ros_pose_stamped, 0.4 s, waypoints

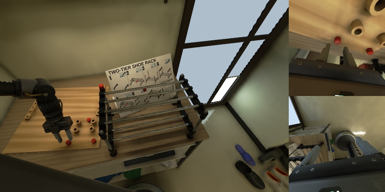R 382 -420 394, 0 0 -100, -84 -54 0, 110. L 293 475 55, -37 -17 -91, 42 -91 0, 40. Head 13 49. Camera 126 17 706, 64 14 -76, 22 -98 0
right_pose: {position: {x: 0.3823, y: -0.4198, z: 0.3943}, orientation: {x: -0.877, y: 0.480, z: -0.001, w: 0.001}}
right_gripper: {position: 0.1100}
left_pose: {position: {x: 0.2932, y: 0.4750, z: 0.0546}, orientation: {x: 0.956, y: 0.207, z: -0.204, w: 0.046}}
left_gripper: {position: 0.0398}
head: {pan: 0.221, tilt: 0.861}

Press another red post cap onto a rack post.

right_pose: {position: {x: 0.3824, y: -0.4198, z: 0.3943}, orientation: {x: -0.877, y: 0.480, z: 0.000, w: 0.001}}
left_pose: {position: {x: 0.2930, y: 0.4748, z: 0.0248}, orientation: {x: 0.956, y: 0.208, z: -0.204, w: 0.046}}
